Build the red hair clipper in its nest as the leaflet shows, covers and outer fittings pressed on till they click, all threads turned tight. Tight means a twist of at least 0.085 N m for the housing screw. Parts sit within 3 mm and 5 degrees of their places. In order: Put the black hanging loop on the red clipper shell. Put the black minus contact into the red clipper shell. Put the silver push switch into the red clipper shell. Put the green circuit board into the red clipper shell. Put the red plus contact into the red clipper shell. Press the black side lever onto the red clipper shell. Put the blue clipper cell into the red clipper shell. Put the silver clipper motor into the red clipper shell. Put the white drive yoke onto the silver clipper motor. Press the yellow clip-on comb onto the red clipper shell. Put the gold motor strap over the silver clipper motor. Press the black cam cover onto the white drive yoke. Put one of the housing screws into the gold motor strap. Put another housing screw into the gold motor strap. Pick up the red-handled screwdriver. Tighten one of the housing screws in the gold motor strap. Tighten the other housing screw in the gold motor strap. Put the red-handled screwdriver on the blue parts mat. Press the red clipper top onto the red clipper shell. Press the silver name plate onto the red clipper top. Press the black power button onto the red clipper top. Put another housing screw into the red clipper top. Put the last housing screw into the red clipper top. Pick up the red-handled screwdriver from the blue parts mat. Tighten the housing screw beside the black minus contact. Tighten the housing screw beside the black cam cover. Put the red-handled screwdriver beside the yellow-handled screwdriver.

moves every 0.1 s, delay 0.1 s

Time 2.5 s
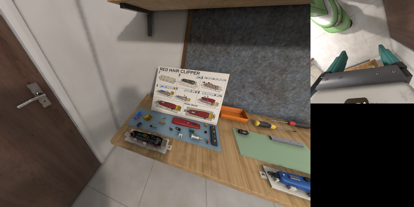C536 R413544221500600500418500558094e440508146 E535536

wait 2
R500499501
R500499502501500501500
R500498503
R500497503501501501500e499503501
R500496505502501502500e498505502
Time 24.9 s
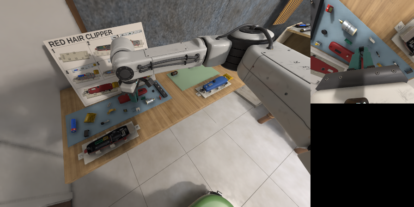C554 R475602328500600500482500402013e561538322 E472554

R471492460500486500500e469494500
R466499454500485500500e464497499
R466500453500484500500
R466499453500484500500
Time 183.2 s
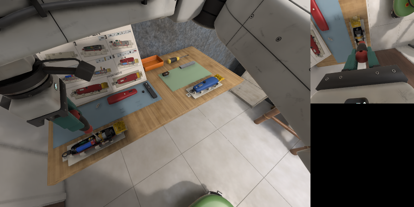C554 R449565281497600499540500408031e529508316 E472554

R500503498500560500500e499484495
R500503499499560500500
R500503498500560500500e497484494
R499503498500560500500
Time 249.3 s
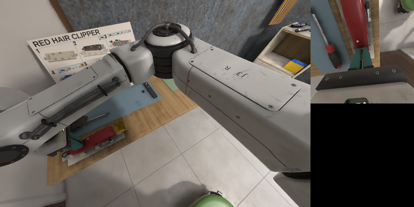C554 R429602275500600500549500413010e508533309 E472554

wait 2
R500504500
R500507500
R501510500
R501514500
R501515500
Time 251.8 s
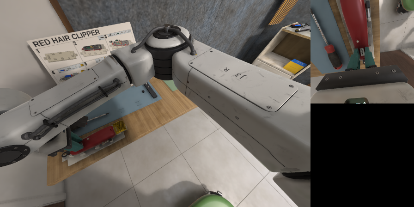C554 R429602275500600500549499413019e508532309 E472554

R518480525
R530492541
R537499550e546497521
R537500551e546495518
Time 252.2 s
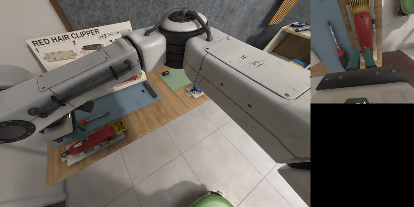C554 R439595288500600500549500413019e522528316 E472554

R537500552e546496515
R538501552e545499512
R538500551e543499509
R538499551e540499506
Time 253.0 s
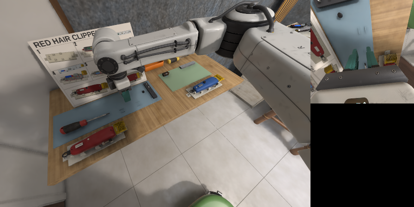C554 R469596329500600499550499413027e554528323 E472554

R532506543e522503499
R525514535e514507499
R515520521
R507522509
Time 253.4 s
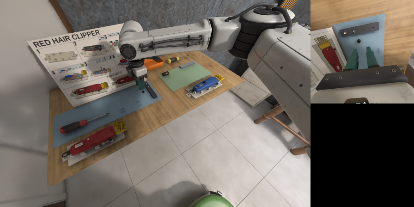C554 R482599348500600499550499413027e564529323 E472554

R501516501
hold
hold
hold
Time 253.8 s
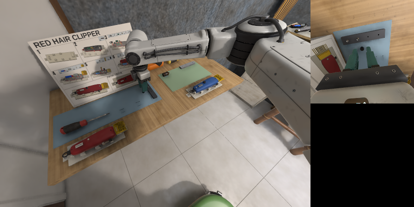C554 R484606350500600500549499413027e564534322 E472554

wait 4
R499504500
R499508500
R499511499
R500511499
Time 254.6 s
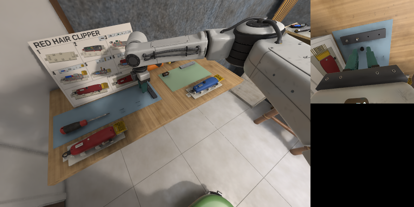C554 R484608350500600500549499413027e564535322 E472554

R500510500
R500507500
R500504500
R500502500
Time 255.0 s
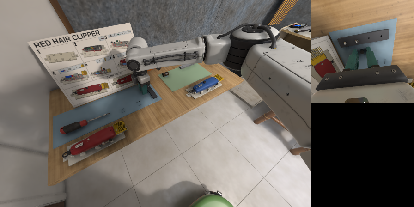C554 R484612350500600500549499413027e563537322 E472554

hold
R500500500501501501481
hold
R500499500500500500500
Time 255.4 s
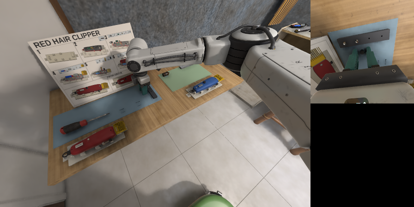C554 R484613350500600500549500413027e564538322 E472554

hold
hold
hold
hold
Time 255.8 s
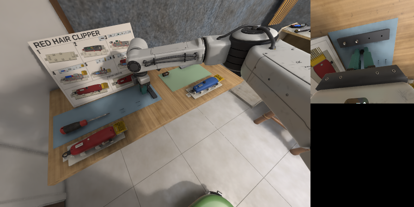C554 R484613350500600500549500413013e564538322 E472554

hold
R500500500500500500495
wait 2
R500487499e501490501
R500473498e503482501
R497464494e502478501
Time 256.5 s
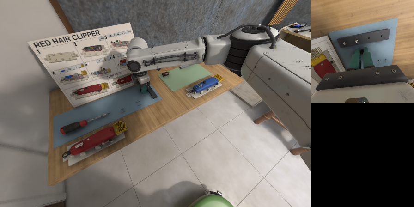C554 R484609350500600500549500413013e564534322 E472554

R491465487e498479501
R480475471e490487501
R471486458e482494501
R466496451e476499501
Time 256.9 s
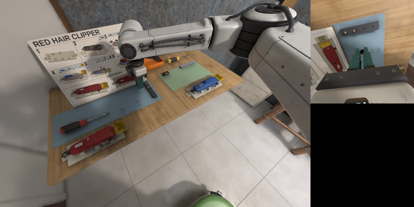C554 R479597344500600500549500413013e562528323 E472554

R465499449e472500500
R465500449e468501499
R465500449e464500497
R465500449e462501496
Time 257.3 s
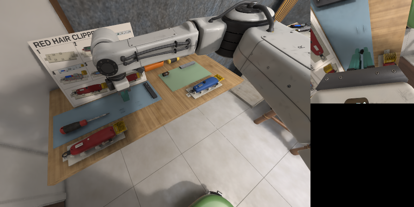C554 R465596323500600500549500413013e550528323 E472554

R465499449e460501493
R465499449e458502491
R466500449e457501488
R467500451
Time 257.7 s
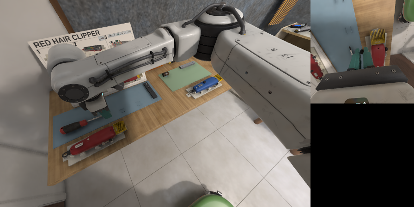C554 R449596301500600500549500413013e533528320 E472554

R469501455
R478509468
R489515483
R496511494
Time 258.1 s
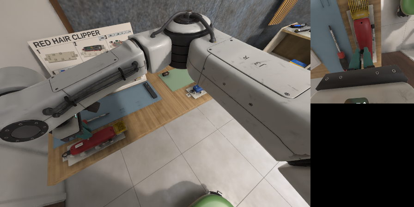C554 R437598282500600500549500413013e517530314 E472554

hold
hold
hold
hold
R500500500
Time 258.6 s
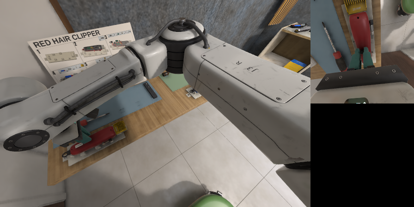C554 R436600281500600500549500413013e515532313 E472554

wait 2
R501501500
R501502500
R501502500
R500502500
R500503500
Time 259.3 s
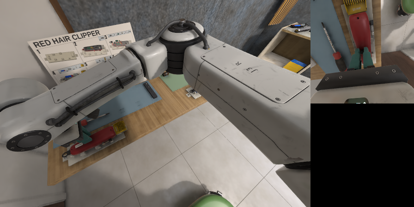C554 R436601281500600500549500413013e515533313 E472554

R500503500
hold
hold
R501504500
R501506500
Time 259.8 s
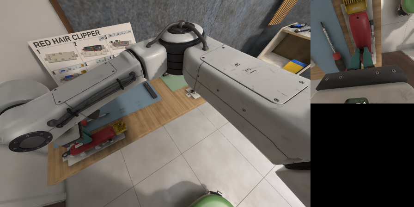C554 R436602281500600500549500413013e515533313 E472554

R501508500
R501508500e498502499
R501509500e498502499
Re500501500
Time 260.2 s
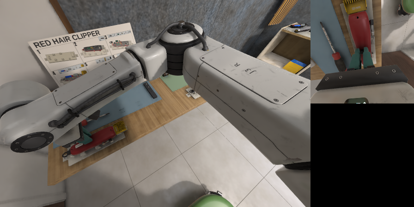C554 R436602281500600500549500413013e515533313 E472554

R501507500
R501505500
R501502500
R501499500
hold
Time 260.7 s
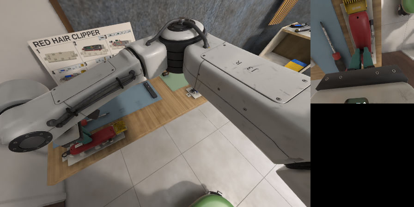C554 R436602281500600500549500413012e515532313 E472554

hold
hold
R501499500500500500510
R501500500500500500509
hold
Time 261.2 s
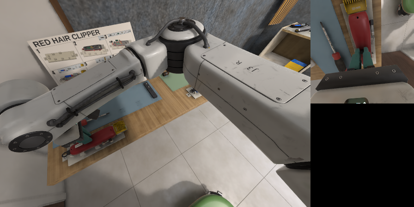C554 R436602281499600500549500413012e515532313 E472554

hold
hold
hold
hold
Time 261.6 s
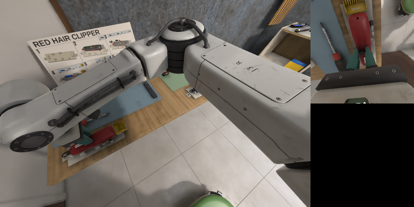C554 R436602281500600500549500413021e516532313 E472554

R499499500
hold
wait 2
R504489505
R509480512
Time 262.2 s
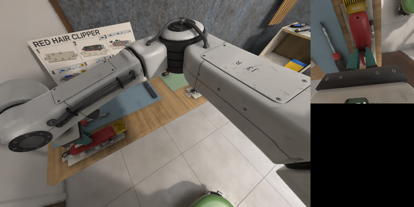C554 R436601281500600500549500413021e516531314 E472554

R520484527
R530495542e537495515
R536500550e545495516
R537500550
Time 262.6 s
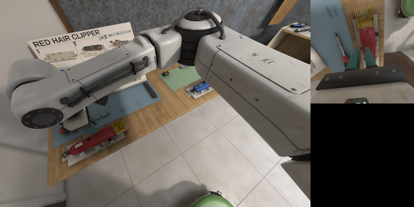C554 R444596292500600500549500413021e526529318 E472554

R537500550
R536499551
R536499551e539498506
R536500550e537496503
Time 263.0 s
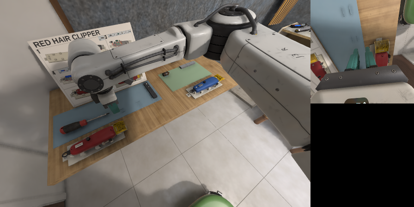C554 R460596314499600500549500413021e545529322 E472554

R536500550e533496501
R536500550e530498500
R537500551e528500499
R536501550e523501499
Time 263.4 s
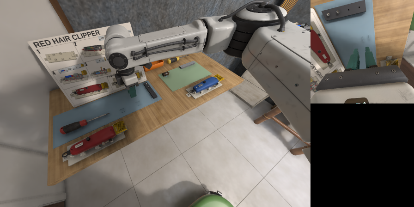C554 R475597335500600500549500413021e560528323 E472554

R530506542e516503499
R523514532
R514521519
R507522508
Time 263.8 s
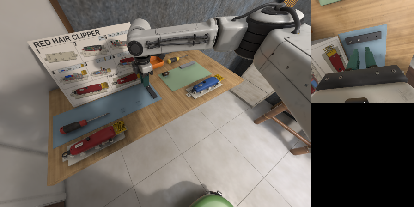C554 R488599353500600500549500413021e568529322 E472554

R501514502
hold
R500500500
hold
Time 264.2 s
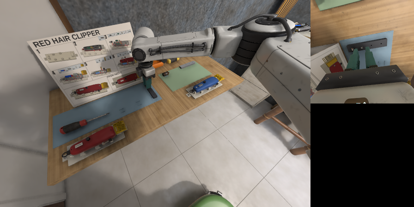C554 R490606356500600500549500413021e568533322 E472554

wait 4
R499502499
R499505498500500499500
R499507498
R500506499
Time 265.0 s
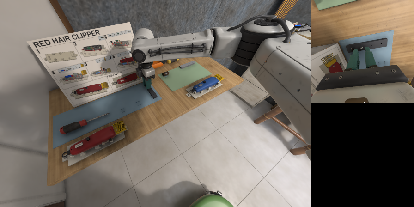C554 R489607355501600500549500413021e567534322 E472554

R500504500
R500502500
hold
R500500500500500500479
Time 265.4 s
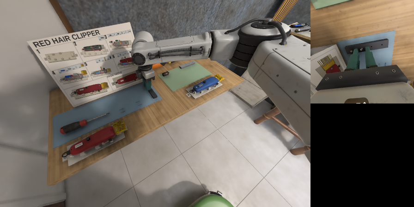C554 R489609355501600500549500413021e567535322 E472554

hold
hold
hold
hold
hold
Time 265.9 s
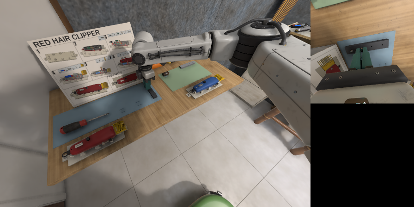C554 R489609355501600500549500413007e567535322 E472554

hold
hold
R500486499
R499473498e503482500
R494465492e499477501
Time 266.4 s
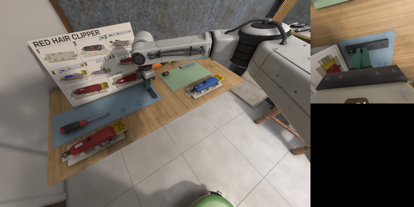C554 R489607355501600500549500413006e568534322 E472554

R487468484
R475478470
R466489458e479494502
R462498452e474497501
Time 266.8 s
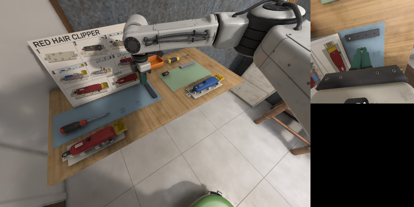C554 R484594348500600500549500413006e565527323 E472554

R462500452e471500501
R462501451e467502499
R461498452e465500498
R461500452e461501496
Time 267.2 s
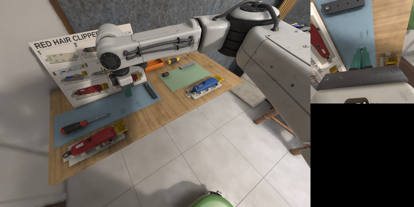C554 R467594327501600500549500413006e552526323 E472554

R461498452e459500494
R462501451e459503492
R462500452e457501489
R461500452e455502486
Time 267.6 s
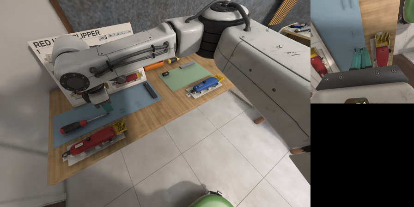C554 R451594307501600500549500413006e535527320 E472554

R461500452e455501483
R462499452
R463500452
R465502456
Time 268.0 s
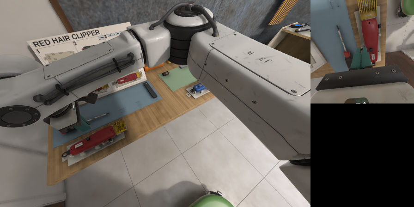C554 R434594286501600500549500413006e515527313 E472554

R469506462e465503477
R481513477
R493518491
R499514499
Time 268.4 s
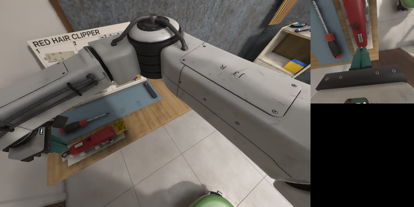C554 R421597271501600500549500413006e500529304 E472554

R500505500
hold
hold
hold
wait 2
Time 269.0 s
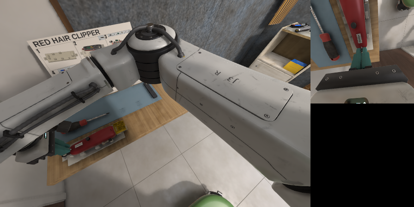C554 R421600270501600500549500413006e500531303 E472554

hold
R500500500
R500501500500499501500
R500502500
R500503500
R500504500
R500504500
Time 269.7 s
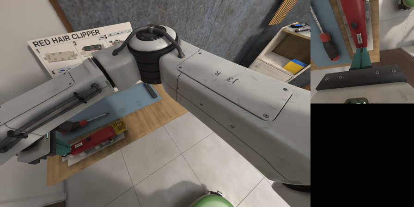C554 R421601270500600500550500413006e500532304 E472554

hold
hold
hold
R501500500500500500510
R501500500500500500508
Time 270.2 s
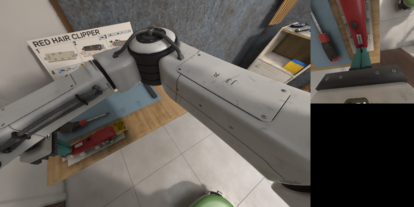C554 R421602270500600500550500413006e500533304 E472554

hold
hold
hold
hold
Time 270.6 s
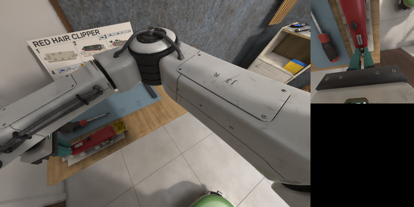C554 R421603271500600500550500413014e500533304 E472554

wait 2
R501488502
R505478507500500500506
R516481522e519488514
R527492538e533491522
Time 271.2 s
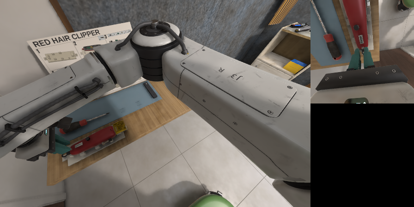C554 R423597273499600500550500413014e501531305 E472554

R533498548e540495524
R535500549e542497523
R535499549
R535500549
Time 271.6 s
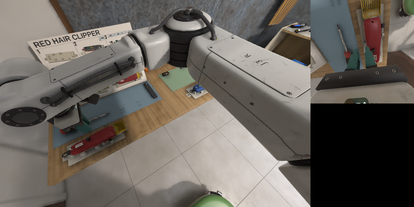C554 R437597293500600500550500413020e517528314 E472554

R534500549
R534500549e538498511
R535500549e538497509
R535499549e535497506
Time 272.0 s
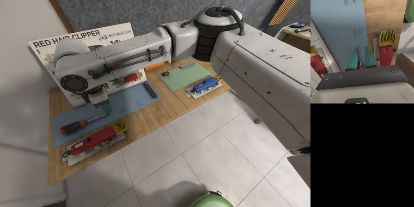C554 R452597314500600500550500413020e535529320 E472554

R534499549e534499505
R534499549e530498503
R535500549e528497502
R535500548
